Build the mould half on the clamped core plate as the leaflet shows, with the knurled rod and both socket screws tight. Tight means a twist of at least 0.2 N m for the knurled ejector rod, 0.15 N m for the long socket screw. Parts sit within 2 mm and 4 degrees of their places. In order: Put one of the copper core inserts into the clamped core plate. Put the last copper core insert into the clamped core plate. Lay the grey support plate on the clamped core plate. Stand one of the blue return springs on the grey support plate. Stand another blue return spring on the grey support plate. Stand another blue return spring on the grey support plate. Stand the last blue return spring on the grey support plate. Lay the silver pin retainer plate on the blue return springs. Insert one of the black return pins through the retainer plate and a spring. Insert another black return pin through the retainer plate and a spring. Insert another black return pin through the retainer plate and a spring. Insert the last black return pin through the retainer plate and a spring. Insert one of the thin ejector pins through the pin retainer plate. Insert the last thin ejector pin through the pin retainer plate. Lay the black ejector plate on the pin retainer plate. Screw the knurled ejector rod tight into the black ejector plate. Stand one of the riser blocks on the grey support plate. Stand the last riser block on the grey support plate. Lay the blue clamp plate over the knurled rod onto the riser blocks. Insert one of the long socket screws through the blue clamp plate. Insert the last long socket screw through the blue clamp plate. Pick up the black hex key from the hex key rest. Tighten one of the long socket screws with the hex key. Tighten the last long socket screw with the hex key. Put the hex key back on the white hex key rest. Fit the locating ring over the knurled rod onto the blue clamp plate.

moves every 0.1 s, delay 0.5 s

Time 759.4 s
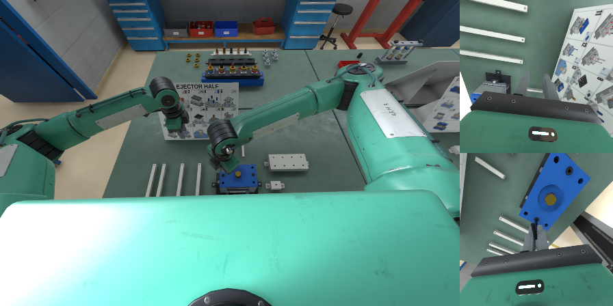C561 R497638312496600499559502419006e586568339 L453637354501600501499499600030e373586306 E498561

R500500499500557501500
R500500499500557501500
R500500499500556501500
R500500500500556501500e498520493
R500500500500557501500
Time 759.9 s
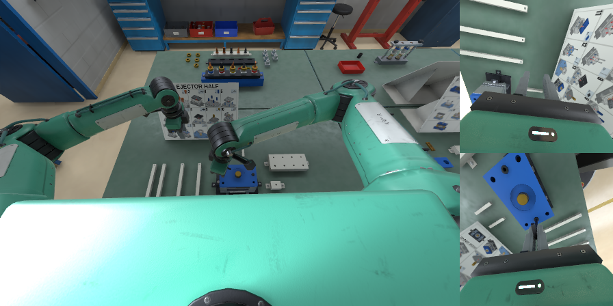C561 R497638312496600502457501410006e587578337 L453637354501600501499499600030e372586307 E498561

R500500500500557500500
R500500500500550500500
R500500500500528501500
hold
hold
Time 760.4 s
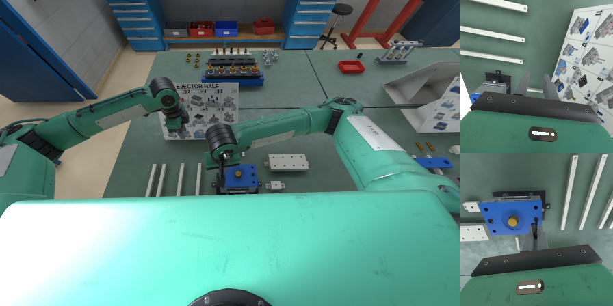C561 R497638312499600504400499495006e587589334 L453637354501600501499499600030e373586307 E498561

R501500500501500500500
hold
hold
R501496500501498500500
R501493500501493500500
